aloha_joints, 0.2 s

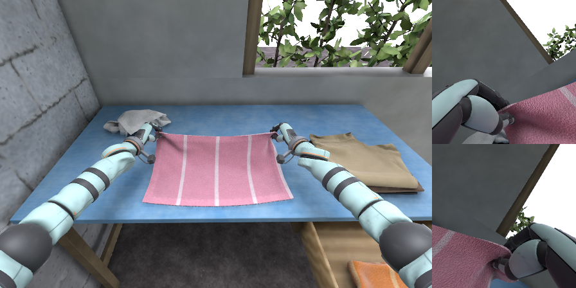R joints 57 32 -36 48 -7 0 73, 782 -210 911, 66 34 -67, 71 1 70, 0, tips 15 35 103, 17 42 104, 3 39 106. L joints 57 32 -35 50 26 -1 39, 781 210 912, 66 -34 -67, -71 0 -70, 0, tips 14 -37 103, 19 -47 106, 5 -44 104. Torso joints 241. Base. Head 0 32. Camera 165 0 1375, 77 0 -64, 0 -100 0
[0.988, 0.563, -0.613, 0.865, 0.462, -0.010, 0.683, 0.00, 0.014, -0.037, 0.103, 0.019, -0.047, 0.106, 0.005, -0.044, 0.104, 0.999, 0.563, -0.631, 0.846, -0.124, 0.008, 1.273, 0.00, 0.015, 0.035, 0.103, 0.017, 0.042, 0.104, 0.003, 0.039, 0.106, 0.241, 0.000, 0.000, 0.000, 0.000, 0.550]

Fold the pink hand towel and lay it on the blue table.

[1.002, 0.558, -0.634, 0.834, 0.464, 0.011, 0.686, 0.00, 0.019, -0.072, 0.079, 0.015, -0.019, 0.088, 0.004, -0.033, 0.097, 1.010, 0.551, -0.631, 0.812, -0.130, 0.028, 1.267, 0.00, 0.020, 0.071, 0.079, 0.016, 0.019, 0.090, 0.005, 0.024, 0.096, 0.241, -0.001, 0.000, 0.000, 0.000, 0.550]
